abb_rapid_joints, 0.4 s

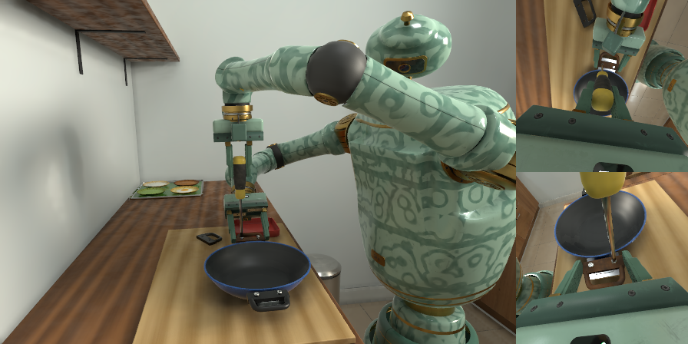R joints 74 54 -75 115 -89 49 -55, 468 -73 71, 5 82 -57, 100 -7 -1, 71. L joints 129 -1 -98 74 -96 108 -58, 492 -65 235, -2 -2 -100, -99 12 1, 29. Torso joints 223. Base. Camera 621 698 384, -22 -96 -19, -97 22 -1
T_ROB_R: MoveAbsJ [73.6,53.8,-74.6,115.3,-88.7,49.3,-54.9], vmax, fine, tool0;
T_ROB_R: g_MoveTo 71.3;
T_ROB_L: MoveAbsJ [129.0,-0.8,-97.8,73.9,-96.1,107.6,-58.3], vmax, fine, tool0;
T_ROB_L: g_MoveTo 28.7;
Set_torso [222.7];
Set_base [0.0,0.0,0.0];

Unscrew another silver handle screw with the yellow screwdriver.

T_ROB_R: g_MoveTo 61.3;
T_ROB_L: MoveAbsJ [128.4,-0.7,-96.7,74.9,-97.7,108.6,-4.2], vmax, fine, tool0;
T_ROB_L: g_MoveTo 0.2;
